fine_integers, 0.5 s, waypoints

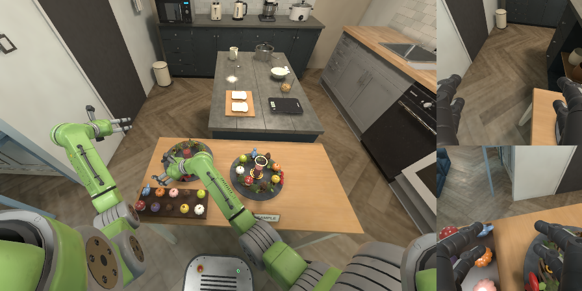R 469 281 965, 18 80 -57, 98 -21 0, 70, tips 18 -43 147, 18 43 147, -18 43 147, -18 -43 147. L 630 522 1089, 80 15 -58, 18 -98 0, 126, tips 18 74 147, 18 -74 147, -18 -74 147, -18 74 147. Base. Head 3 50. Camera 110 6 1601, 63 3 -77, 5 -100 0
46893,28088,96454,-18431,-14870,-9625,6950,1843,-4285,14658,1842,4265,14688,-1842,4310,14659,-1842,-4297,14656,62965,52190,108893,-27053,-2512,-14034,12610,1842,7400,14658,1842,-7406,14654,-1842,-7406,14654,-1842,7407,14654,0,0,0,498,8813

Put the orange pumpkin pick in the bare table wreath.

40760,30571,94130,-14623,-17608,-7584,7013,1843,-4322,14698,1842,4296,14689,-1842,4385,14660,-1842,-4351,14659,62965,52184,108900,-27048,-2504,-14030,12610,1842,7402,14656,1842,-7410,14652,-1842,-7410,14652,-1842,7410,14652,3,-5,-1,491,8809
